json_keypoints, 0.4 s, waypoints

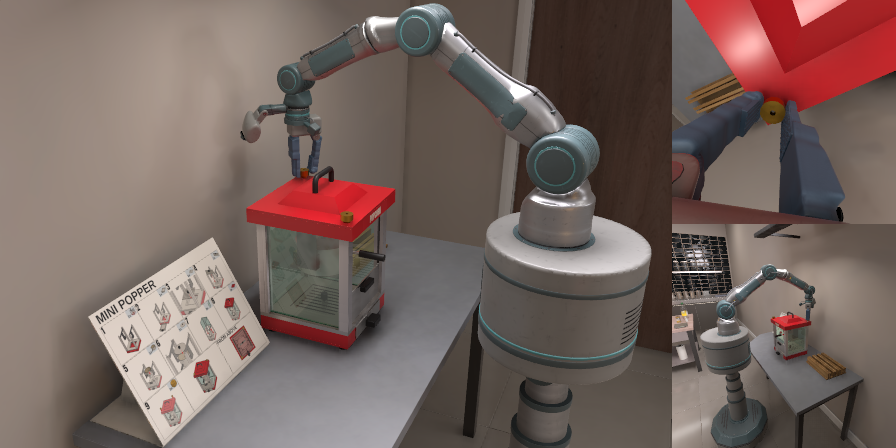R 709 85 365, 0 0 -100, 48 88 0, 27. Base. Camera -487 1380 959, 59 -71 -39, -77 -64 0
{"arm": {"points": [709.4, 84.6, 485.5, 698.2, 64.0, 365.5, 720.4, 105.1, 365.4]}, "base": [0.0, 0.0, 0.000]}

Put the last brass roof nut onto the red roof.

{"arm": {"points": [709.5, 85.5, 485.2, 695.5, 59.9, 365.2, 723.1, 110.8, 365.1]}, "base": [0.1, 0.2, 0.000]}
